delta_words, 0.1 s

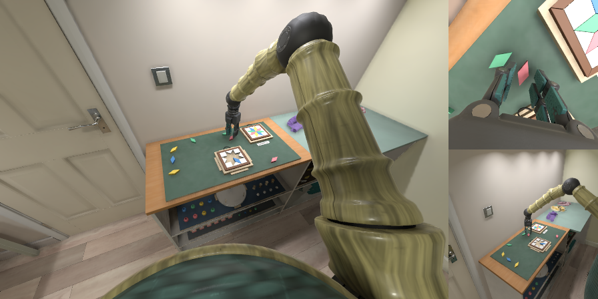R 51 580 786, -1 100 0, 82 0 -58, 38. Base. Camera 642, 0 68 73, 100 0 0

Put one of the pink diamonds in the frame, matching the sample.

R down 2
